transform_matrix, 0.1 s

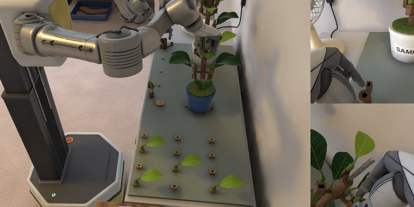R 672 -107 312, 2 -4 -100, 96 28 0, 2, tips 16 36 134, 18 60 136, 7 49 68, -11 46 60. L 521 397 73, 19 -42 -89, -91 -42 0, 23, tips 14 -23 134, 16 -78 135, 7 -47 80, -11 -44 71. Base. Camera 509 -1104 998, -2 73 -68, 100 2 -1
right matrix: -0.275 0.961 0.015 0.672 0.961 0.275 -0.037 -0.107 -0.039 0.005 -0.999 0.312; gripper: 0.002; thumb: 0.016 0.036 0.134; index: 0.018 0.060 0.136; middle: 0.007 0.049 0.068; ring: -0.011 0.046 0.060
left matrix: 0.374 -0.907 0.192 0.521 -0.806 -0.420 -0.418 0.397 0.460 0.001 -0.888 0.073; gripper: 0.023; thumb: 0.014 -0.023 0.134; index: 0.016 -0.078 0.135; middle: 0.007 -0.047 0.080; ring: -0.011 -0.044 0.071
base: 0.000 0.000 0.000

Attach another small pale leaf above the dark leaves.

right matrix: -0.275 0.961 0.015 0.672 0.961 0.275 -0.037 -0.107 -0.039 0.005 -0.999 0.313; gripper: 0.003; thumb: 0.016 0.037 0.134; ring: -0.012 0.046 0.060
left matrix: 0.373 -0.907 0.193 0.521 -0.805 -0.420 -0.418 0.397 0.460 0.001 -0.888 0.073; index: 0.016 -0.079 0.135; middle: 0.007 -0.047 0.079; ring: -0.011 -0.044 0.072
